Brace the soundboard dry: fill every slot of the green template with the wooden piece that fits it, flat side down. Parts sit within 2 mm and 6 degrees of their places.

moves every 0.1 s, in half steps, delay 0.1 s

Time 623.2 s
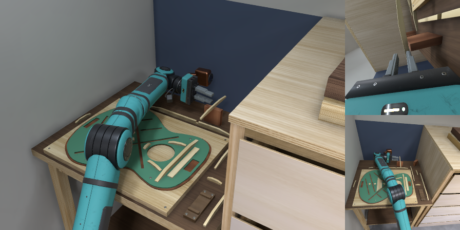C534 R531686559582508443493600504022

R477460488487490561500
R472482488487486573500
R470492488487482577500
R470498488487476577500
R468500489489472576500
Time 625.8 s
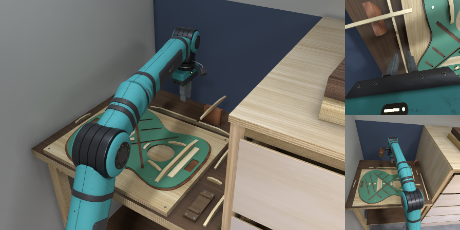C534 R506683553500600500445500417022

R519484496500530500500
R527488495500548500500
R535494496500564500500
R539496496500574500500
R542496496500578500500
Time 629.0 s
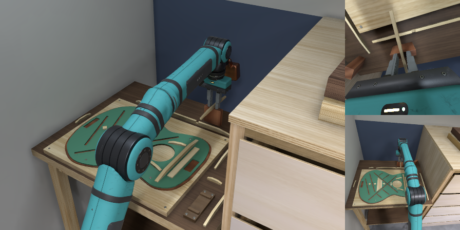C534 R532691551500600501418500557022

R499496498500500500478
hold
hold
hold
R496498498
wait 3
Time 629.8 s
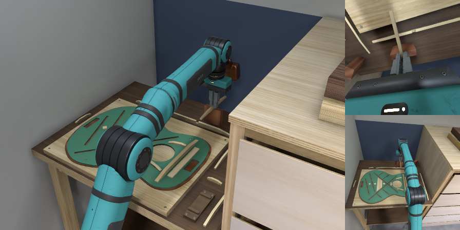C534 R533691551500600501418500557006

R492484498
R479474496
R446464490500498500500
R407466483500494500500
R371476478500490500500
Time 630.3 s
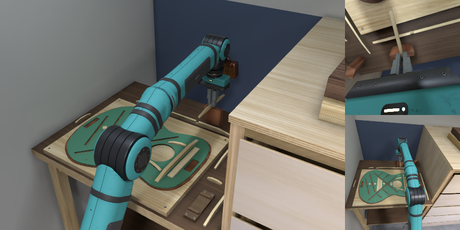C534 R528688550500600500418500557006

R352486473500486500500
R345494473500486500500
R342496472500486500500
R342498472500486500500
R342498472500486500500
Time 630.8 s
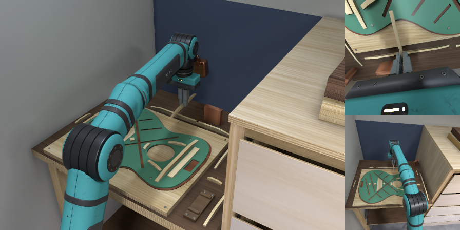C534 R501686546500600500413500550006

R342496472500486500500
R341496470499486503500
R341496470499486503500
R342498472499486503500
R342502472500486500500
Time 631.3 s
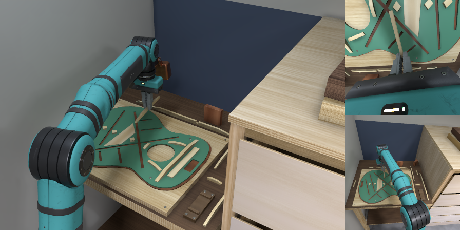C534 R467686541500600500408500540006

R344506471500486500500
R347520472501486502500
R355534474501488502500
R377550477499490503500
R407560483
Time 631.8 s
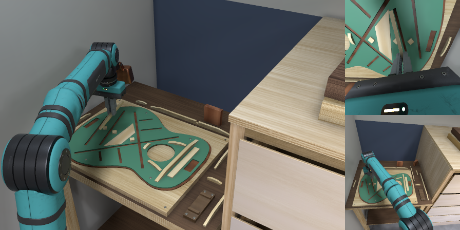C534 R435689535501600500405501531006

R443556489
R471544494501498502500
R488526495
R498510497
hold
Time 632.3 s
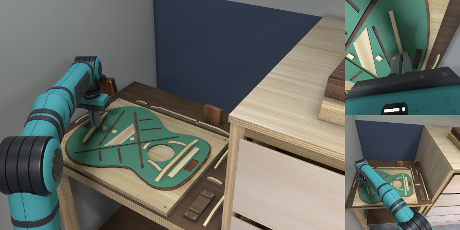C534 R422699533500600500404500528006

hold
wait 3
R503496498
hold
hold
hold
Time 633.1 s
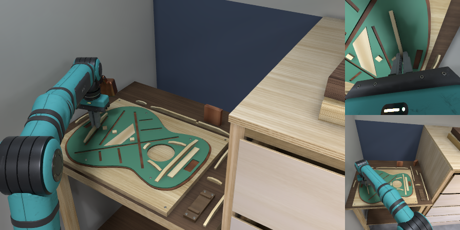C534 R422700533500600500404500528006

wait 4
R502504499
R500510500
R500514500
R499514498
R501512497502500499500
R501508497
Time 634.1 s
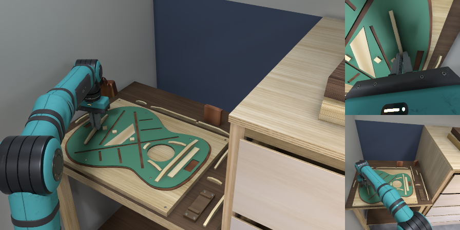C534 R422702533500600500404500528006

R501506497
hold
hold
R502500499500500500510
R502500499500500500508
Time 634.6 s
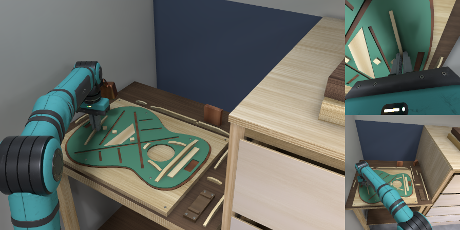C534 R422703533500600500404500528006

hold
hold
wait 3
R501484497
R503466498
R519438496
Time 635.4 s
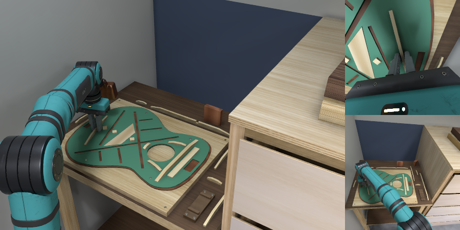C534 R422703533500600500404500528014

R541422495500502500500
R582432489500504500500
R617456487500508500507
R643480483500510500500
R654492482500510500500
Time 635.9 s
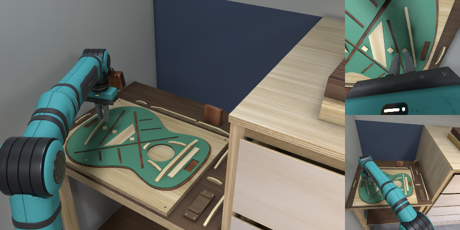C534 R433691532500600500404500530015

R656496481500510500500
R657498482499510498500
R657498482499510498500
R657498482501510497500
R656498481502512499500
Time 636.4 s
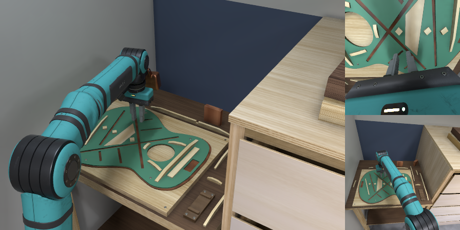C534 R465691529500600500407500537021

R656496481502512499500
R657498482499510498500
R657500482499510498500
R655498483499510498500
R654498482499510498500
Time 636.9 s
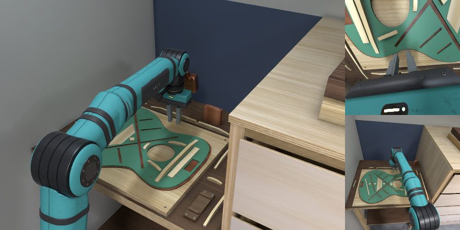C534 R498690525499600500410499544021

R654498482499510498500
R655502483499510498500
R652508483501510497500
R648520483501510497500
R628532485499508498500
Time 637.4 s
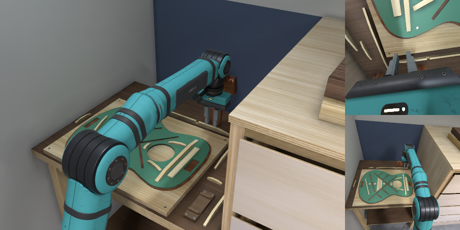C534 R534691521499600500414500551021

R602542489499506498500
R565542492
R534534494
R510520497
hold
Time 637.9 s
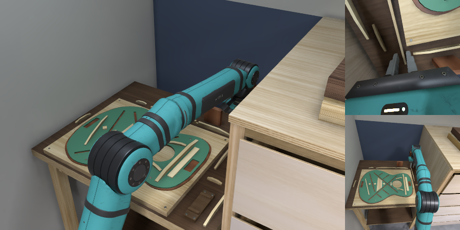C534 R551699520500600500416500554021

hold
hold
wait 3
R495496499
hold
hold
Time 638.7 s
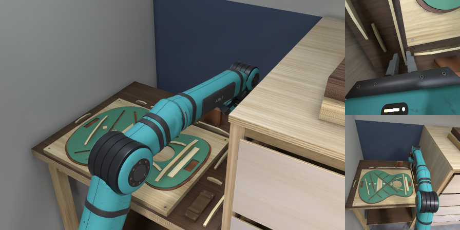C534 R551701520500600500416500554021

hold
hold
R497510499
R497524499
R499534498
R499534498
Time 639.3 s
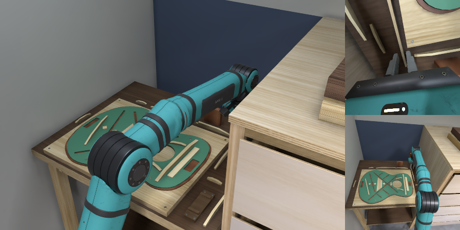C534 R551703520500600500416500554021

R499528498
R497520499
hold
hold
hold
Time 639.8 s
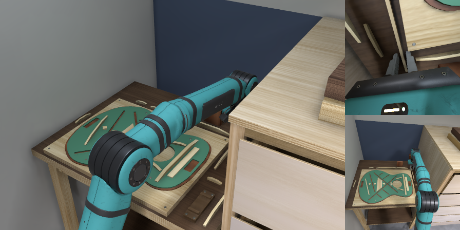C534 R551708520500600500416500554021

hold
R499496498500502500479
hold
hold
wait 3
R497482499
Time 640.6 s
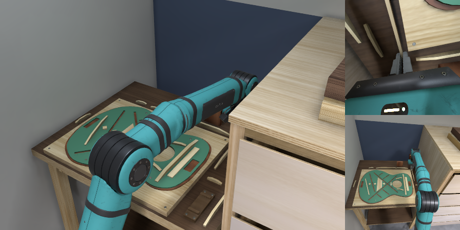C534 R551708520500600500416500555006

R497464499
R495430499
R487406501500498500500
R444420512500496500500
R400452526500492500500
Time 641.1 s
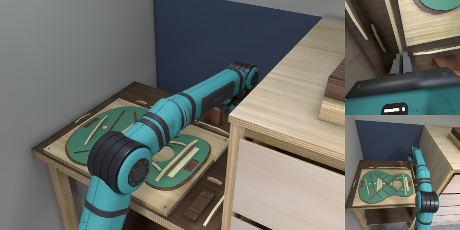C534 R550697520500600500416500554006

R362484537500490500500
R349496540500488500500
R347498539501488502500
R348496541501488502500
R348496541501488502500
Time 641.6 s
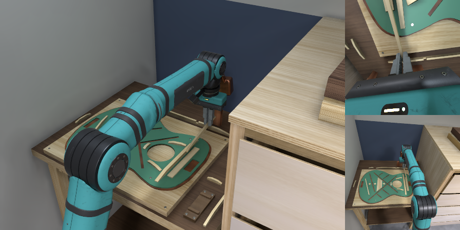C534 R519694529500600500412501547006

R346498542501490502500
R346498542501488502500
R345496540501488502500
R347496539501488502500
R348498541500488500500
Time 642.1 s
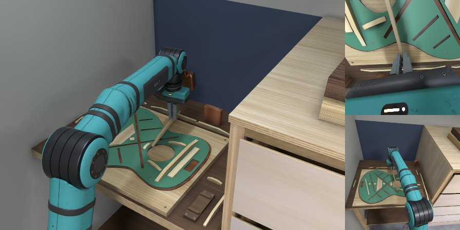C534 R491694537500600500408500540006

R348498541500488500500
R346498542501488502500
R348498541501488502500
R351500539501490502500
R368510536501490502500
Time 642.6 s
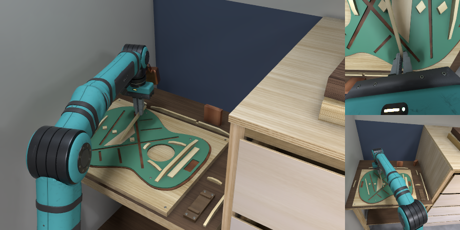C534 R456694547501600500405501531006

R390518530
R428526519501496502500
R459526510
R483518503
R495508499
